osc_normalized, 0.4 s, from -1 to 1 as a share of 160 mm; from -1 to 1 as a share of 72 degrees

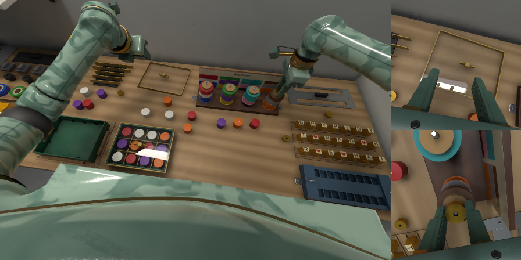R 550 -253 111, -1 1 -100, 100 0 -1, 26. L 575 273 181, 57 -1 -82, 0 -100 1, 47. Base. Camera 122 9 568, 43 6 -90, 14 -99 0

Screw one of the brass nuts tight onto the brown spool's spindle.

[0.001, 0.003, 0.000, 0.000, -0.001, 0.003, 0.26, 0.000, 0.000, 0.000, 0.000, 0.000, 0.000, 0.15, 0.000, 0.000, 0.000]
